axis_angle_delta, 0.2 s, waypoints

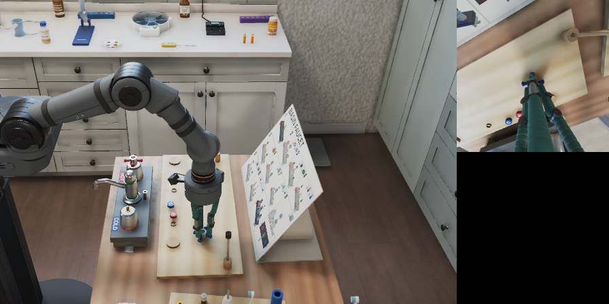R 577 -157 47, 0 0 -100, 28 -96 0, 23. Base. Camera 532 -1168 1093, 9 79 -60, 100 -8 4

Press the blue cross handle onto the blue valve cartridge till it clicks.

position: -0.3 0.1 1.0; rotation: 0.00 0.00 1.00 0.5; gripper: 1.2
base: 0.0 0.0 0.0
